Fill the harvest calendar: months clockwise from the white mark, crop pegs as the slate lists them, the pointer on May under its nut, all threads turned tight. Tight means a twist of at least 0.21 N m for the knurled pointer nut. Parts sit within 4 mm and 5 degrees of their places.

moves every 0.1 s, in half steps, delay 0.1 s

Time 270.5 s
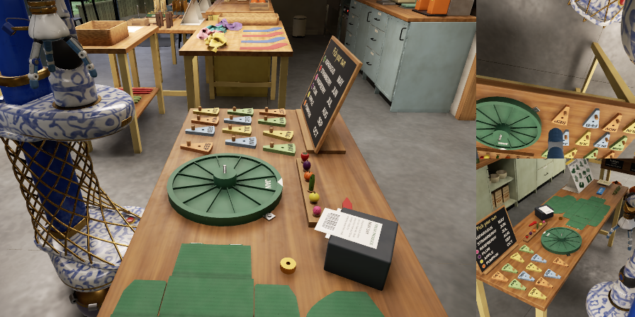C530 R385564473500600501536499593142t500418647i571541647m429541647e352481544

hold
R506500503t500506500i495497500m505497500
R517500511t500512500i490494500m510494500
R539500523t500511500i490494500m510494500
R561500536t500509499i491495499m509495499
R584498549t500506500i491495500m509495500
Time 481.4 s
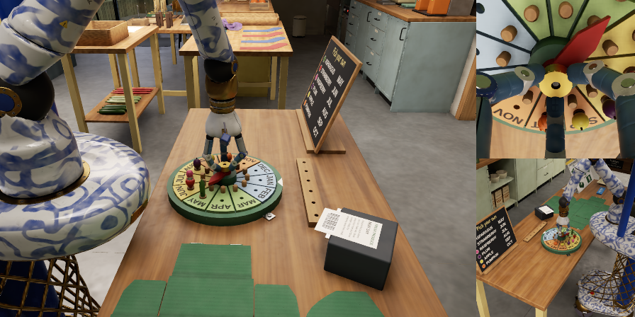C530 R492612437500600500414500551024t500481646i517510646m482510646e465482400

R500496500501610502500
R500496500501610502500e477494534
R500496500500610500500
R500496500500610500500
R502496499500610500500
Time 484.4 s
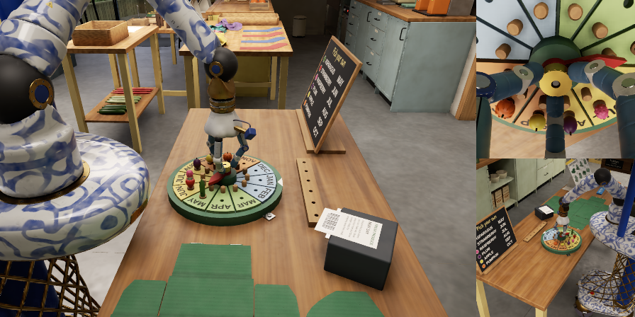C530 R492612437500600501403500476028t500479646i518511646m480511647e435491444

R499500498498492501500t500498500i502501500m498501500
R500500500500478500500t500495500i505502500m496503500
R500500500500450500500t500495501m497502500
R499500498500422500500
R499498498500400500500i502501500
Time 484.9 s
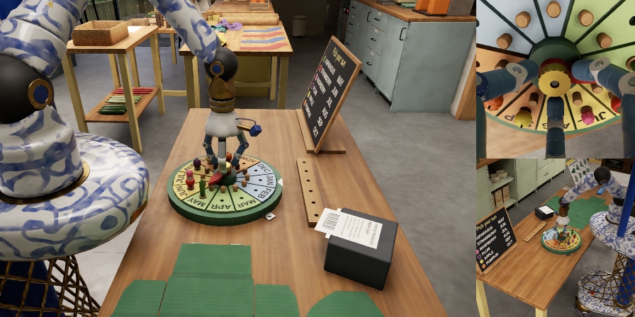C530 R492612437500600500414500449037t500473646i522513646m476513646e436490443

R500498500500388500500
R500500500500384500500e519484472
R500500500499384498500
R500498500499384498500
R502498499498384501500
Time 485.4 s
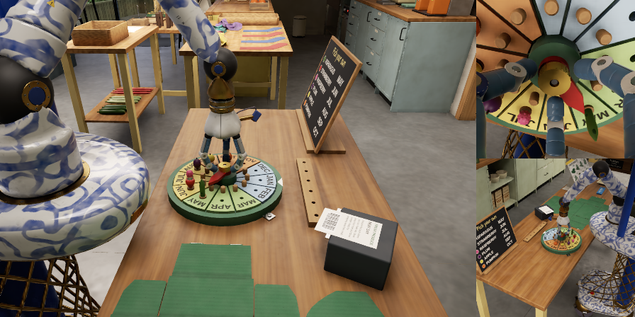C530 R491612437501600500501500400039t500472647i524514646m476514647e441485435

R502500499498384501500
R500500500500384500500
R500498500500384500500
R500498500498386501500
R500500500498384501500
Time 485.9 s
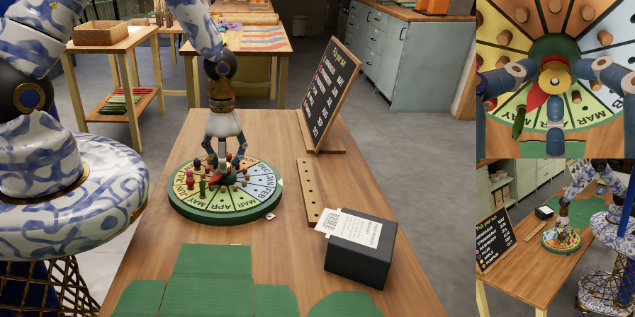C530 R492612437501600500589500455039t500472647i524514646m476514647e448481425

R500500500500384500500
R500498500500384500500
R500498500498386501500
R500500500498386501500
R499500498500384500500
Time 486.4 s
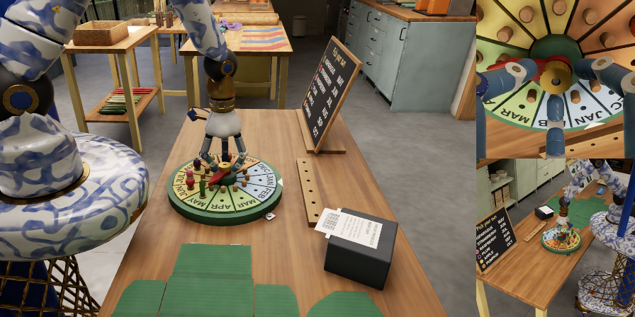C530 R492612437500600500581500558039t500472647i524514646m476514647e453480417

R499500498500384500500e517500473
R500500500498384501500
R499500503498384501500
R500500500500384500500
R499500498500384500500
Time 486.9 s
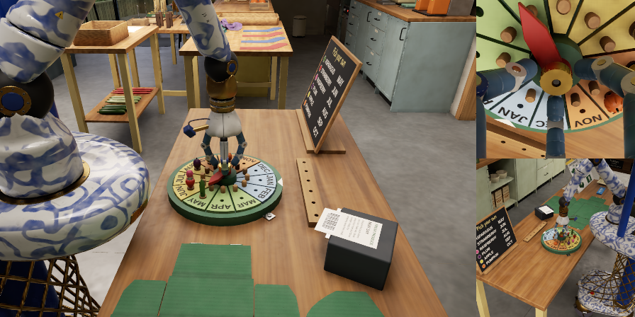C530 R492612437500600500485500599039t500472647i524514646m476514647e459480409

R499500498499386498500
R500500500499384498500
R500500500500384500500
R500498500500386500500
R500498500500386500500t500505500i497498501m504498500e518508470
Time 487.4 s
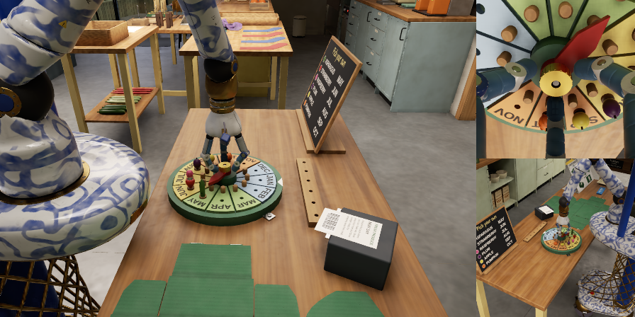C530 R492612437500600500406500533039t500472647i524514646m476514647e465482399

R498500501499384498500
R498500501499392498500t500505500i496498500m504498500
R499500498500410500500t500505500i495497500m504498500
R501500497500438500500t500505500i495497500m504498500
R500500500500472500500t500501500i495497500m502499500
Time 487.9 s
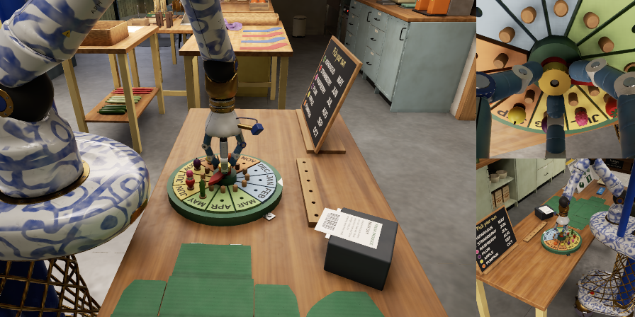C530 R492612437500600500419500442028t500478647i519511647m480511647e470485391

Rt500502499i499499499
Rt500508497i492496496m509495496
Rt500513495i486493493m514492493
Rt500513495i486492493m515492493
R499500498500504500500t500514494i484492492m516491492
R498500501500530500500t500515493i483491491m518490491
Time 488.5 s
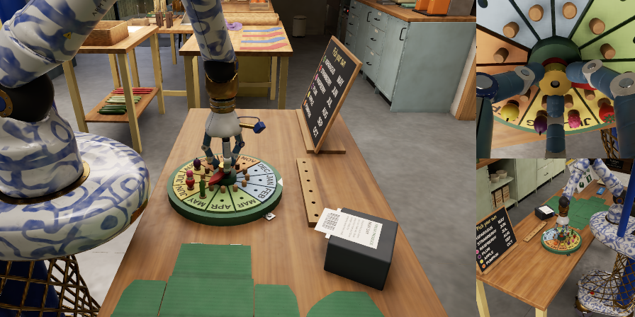C530 R492612437500600500422500437024t500480647i517509646m482511647e471486390

R498500501500560500500t500516492i481490489m519488489
R500500500500584500500
R500500500501600502500i480492489
R500498500501608502500
R500498500500610500500
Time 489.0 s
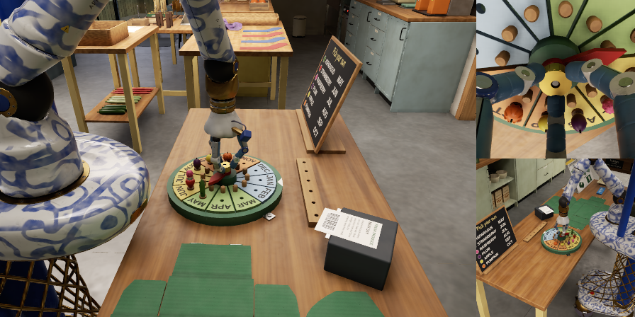C530 R492612437500600500400500501024t500481646i517508646m482511646e468484395

R498498501500610500500
R500498500500610500500
R500498500500608500500
R501498502500608500500
R500498500500610500500e477494534
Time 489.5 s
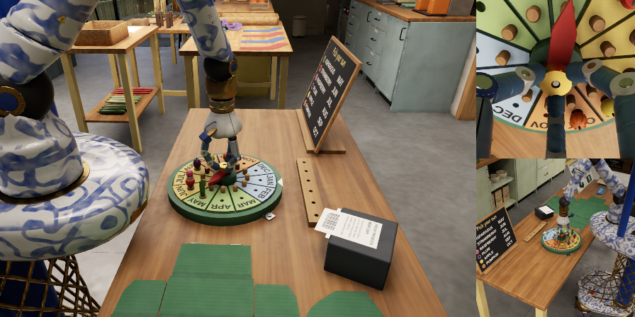C530 R491612437500600500449500586024t500481646i517509646m482511646e462481403

R502498499502610499500i480492489m518486489
R502498499502608499500
R502498499501608502500
R503498501501610502500
R502498499500610500500
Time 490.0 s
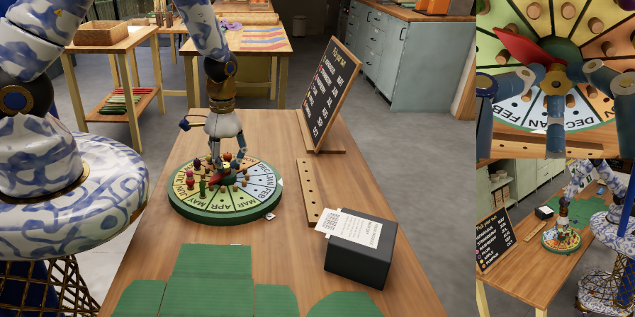C530 R491612437500600500548500588024t500481646i518509646m482510646e457480411

R502498499500610500500
R502498499500608500500
R503498496500608500500e475502534
R503498496502608499500i479493489
R501498497502610499500
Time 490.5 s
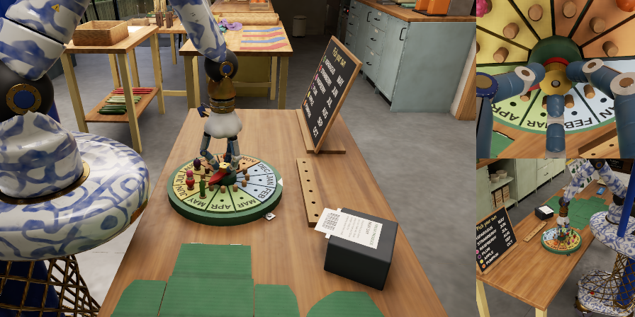C530 R491612437500600500600500505024t500480646i518509646m482510646e452481420

R501498497500610500500
R501498497500610500500
R500498496500610500500
R500498496500608500500
R500498496500606500500
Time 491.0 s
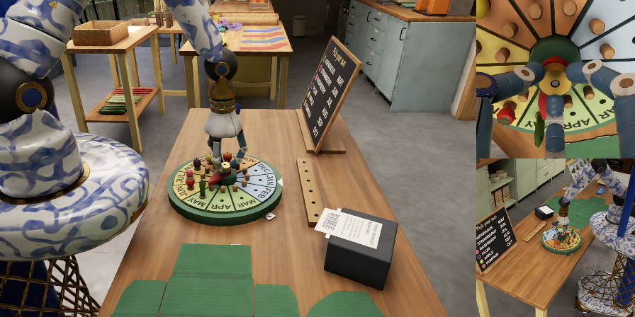C530 R492612437500600501555501417024t500480646i517510646m482510646e446482427

R500498496500596500500
R498498496500584500500
R499498498500564500500
R499498498500546500500t500514494i482493491m516488491
R499498498500524500500t500516493i480493490m517486490
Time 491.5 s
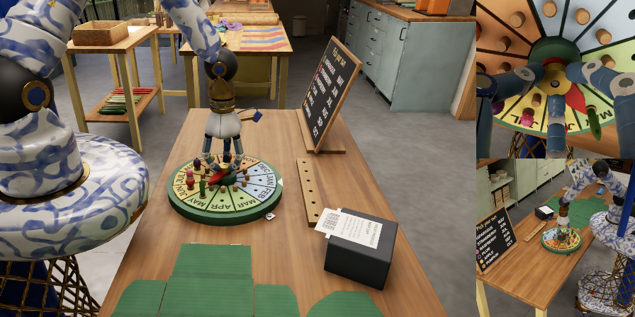C530 R492612437500600501482501402023t500480646i517509646m483511646e442485434

R501498497500508500500
Ri479495490m515484490
hold
R499498498500504500500t500519491i475493487m519481487
R499498498500518500500t500525486i468488479m526477479
R499498498500532500500t500526485i467488477m527476477
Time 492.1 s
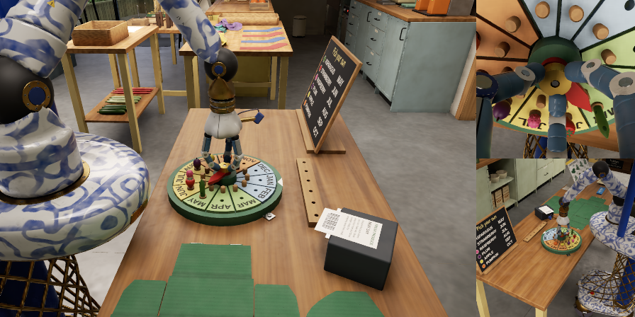C530 R492612437500600501475501403023t500481647i517508646m484512646e441485435

R499498498498540501500
R499498498498542501500e484510522
R499498498500538500500
R499498498500534500500i466490478m526475478
R499498498500530500500
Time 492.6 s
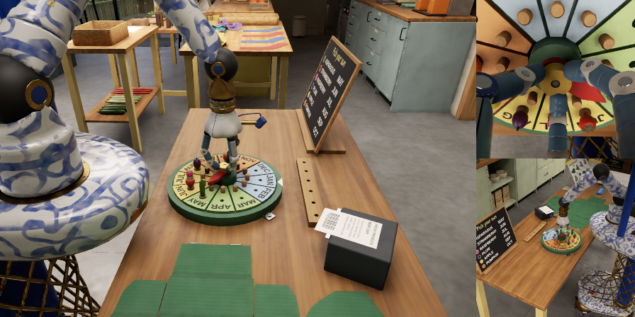C530 R492612437500600500445500417022t500481646i518506646m485513646e439487439

R499498498500526500500i465492478m524473478
R499498498500522500500
R499498498500522500500i464494477m523471477
R499498498500520500500
R498498501500516500500t501526485i465496479m523470477
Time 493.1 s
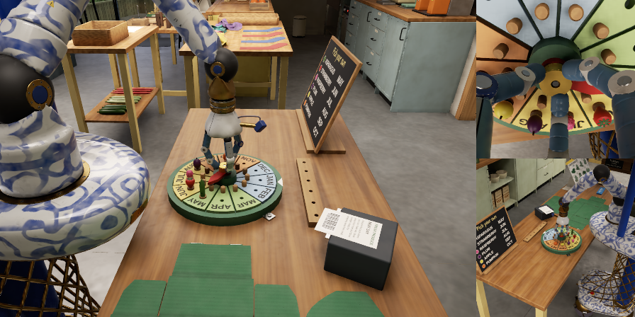C530 R492612437500600500427500431022t500481646i517505645m485514646e438488440

R496498502500512500500
R496498502500510500500t501526485i466498480m523468476
R496498502500508500500
R497498504500508500500t501526485i467499481m523467476
hold
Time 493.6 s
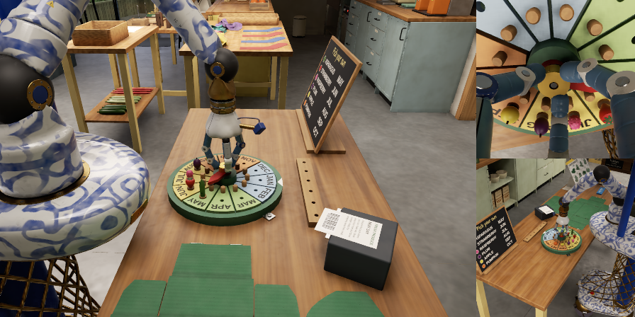C530 R492612437500600500421500439021t500481646i516504645m485514646e437489441

R497498504500504500500t501526485i466500481m522465476
hold
Rt501527484i466502481m521464475
Rt501527485
Rt501527485i466502482m521463475
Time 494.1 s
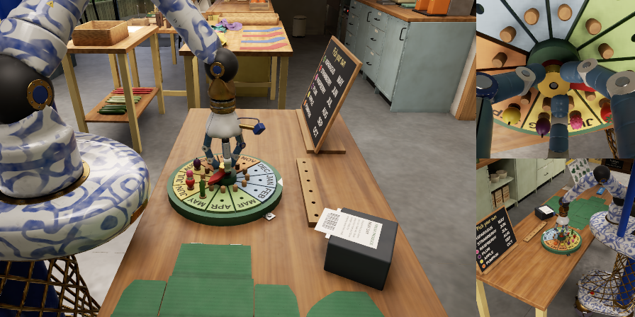C530 R492612437500600500419500441021t500481646i515505645m484514646e437489441

Rt501521489i473499486m519471481
Rt500507497i492499497m508492496
R497496504t500499500i500499500m500500501
Rt500499500i501500500m499500500
Rt500499500i500501500m498499500
